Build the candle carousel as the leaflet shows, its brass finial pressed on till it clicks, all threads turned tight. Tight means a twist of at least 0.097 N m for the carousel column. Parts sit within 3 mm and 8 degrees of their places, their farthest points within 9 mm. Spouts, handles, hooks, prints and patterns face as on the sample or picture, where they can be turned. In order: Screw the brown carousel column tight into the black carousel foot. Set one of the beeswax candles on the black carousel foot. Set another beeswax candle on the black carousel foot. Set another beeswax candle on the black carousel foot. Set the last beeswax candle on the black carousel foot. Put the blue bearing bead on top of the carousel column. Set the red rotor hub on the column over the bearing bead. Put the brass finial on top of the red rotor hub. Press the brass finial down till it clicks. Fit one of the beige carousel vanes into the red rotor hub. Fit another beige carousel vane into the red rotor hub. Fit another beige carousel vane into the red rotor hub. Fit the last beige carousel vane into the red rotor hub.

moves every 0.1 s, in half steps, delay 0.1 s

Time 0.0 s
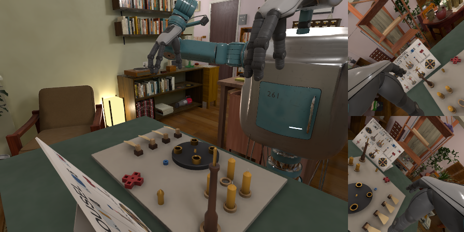C520 R495523427500600500429500429096t515488623i521606624m504606625e497511506 L540512339500600500571500571096t515512623i521394624m504394625e621492331

hold
R501494502 L501494502e494508499
R501478502e498496489 L501478502e488508503
R501462502e496494479 L502460503498500501500e481504508
R503450501498500501500e496486476 L501448502e478496514
R501456502e502480484 L500456500e485490514
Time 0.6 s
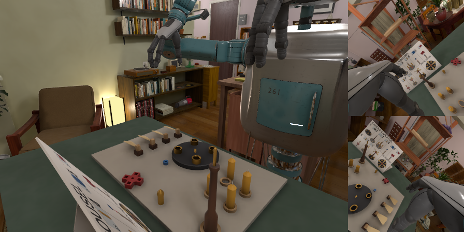C520 R495516427500600499429499429096t515488623i521606624m504606625e497508503 L541504340499600499571501571096t515512623i521394624m504394625e617492333

R500460500e503476486 L500462500e488486515
R499460498e503472486 L499460498e488484518
R499464498502500499500e503476486 L499464498e487488516
R499478498e504482492 L497478499e485498514
R498492497e503496493 L498494497502500499500e483510511
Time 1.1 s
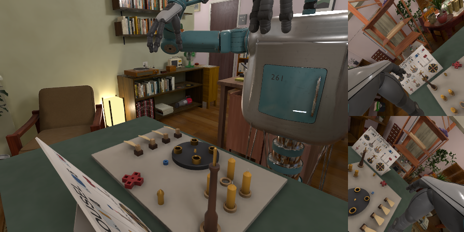C520 R495506427500600500429500429096t515488623i521606624m504606625e498502500 L541495339500600500571501571096t515512623i521394624m504394625e614489337

Re501504497
hold
R500498500
hold
B501498500
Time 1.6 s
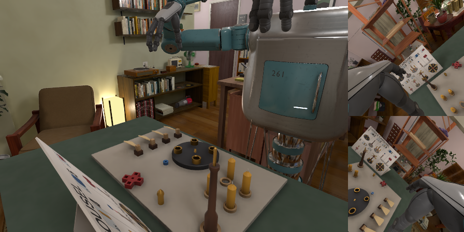C520 R495506427500600500429500429096t515488623i521606624m504606625e498503500 L541495339500600500571500571096t515512623i521394624m504394625e613490337

B506491498
B513478496
B520465493
B525456492
B528452491
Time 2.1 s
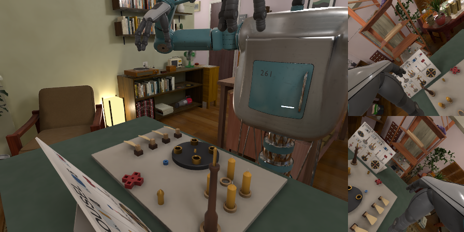C520 R479506433500600500428500431096t515488623i521606624m504606625e483503506 L523495345500600500572500569096t515512623i521394624m504394625e595490342

L500500500 B527453491
B524459492
B518469494
B510482497
hold
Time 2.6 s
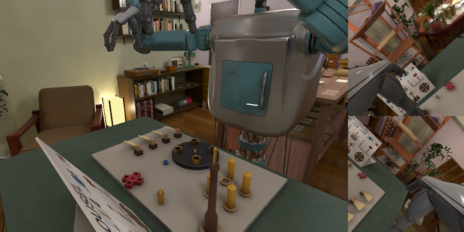C520 R455506443500600500426500432096t515488623i521606624m504606625e462503516 L497495354500600500574500568096t515512623i521394624m504394625e570490349

hold
hold
hold
hold
hold
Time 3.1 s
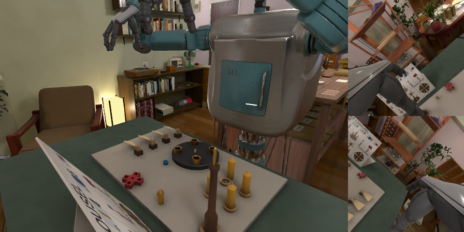C520 R456506443500600500426500432096t515488623i521606624m504606625e463503516 L498495354500600500574500568096t515512623i521394624m504394625e571490348

hold
hold
Li501500500
Lm501500500
Li502500500m502500500
hold
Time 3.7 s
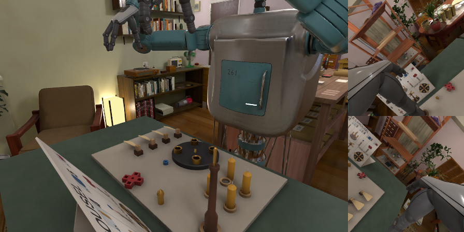C520 R456506443500600500426500432096t515488623i521606624m504606625e463503516 L499495354500600500574500568096t515512623i523395624m506394625e571490348

hold
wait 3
R503508501500490500500t500504501i500496501m500496500e504496517 L506514491t500496501i501507501m500504500e517504489
R507518500500478500500t500510501i500490501m500490500e510496534 L513530480t500491501i501513501m500510500e530506476
R513534501500462500500t500510501i500488501m500488500e516506549 L522552461t500488501i500514501m500512500e552514463
R520552501500446500500t500512500i500488500m500488500e521520553 L529570450t500487500i500511500m500512500e562532459
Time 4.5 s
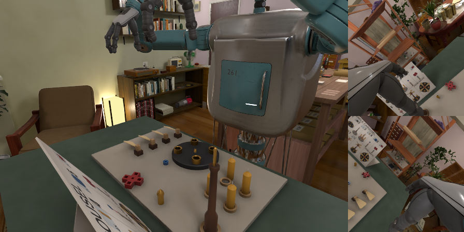C520 R458510443500600500438500422085t515497624i521596626m504597625e465503522 L501501349500600500574500568083t515503624i524407626m506403625e577492344

R526564502500438500500t500512500i500489500m500488500e522526552 L535582444t500488500i500511500m500512500e562548464
R526568502500436500500t500512500i500489500m500488500 L535584444t500488500i500511500m500512500
R526568502499434498500t500513500i500489500m500488500 L535584441t500487500i500511500m500512500
R526566502499434498500t500511500i500489500m500488500 L535584441t500489500i500510500m500512500
R523560502500438500500t500510500i500495500m500493500 L535580444t500491500i500505500m500507500
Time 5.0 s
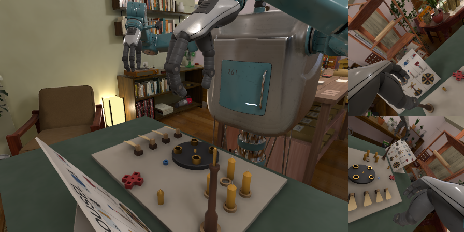C520 R465528444500600500493500400048t515515624i521578626m504578625e470508533 L510523334500600500574500568047t515484624i524424626m506422625e593506336

R520552501500444500500t500502500i500494500m500495500 L531574449t500498500i500504500m500505500
R513536501500456500500t500502500m500497500 L524558460t500497500m501503500
R508524502500470500500t500502500m500498500 L517542472i500503499
R506514501500482500500t501515497i500491498m500495499 L511526483t501487497i499507498m500507498
R503508501500490500500t500502500i500499500m500499500 L507514488t500498500i500501500m500501500
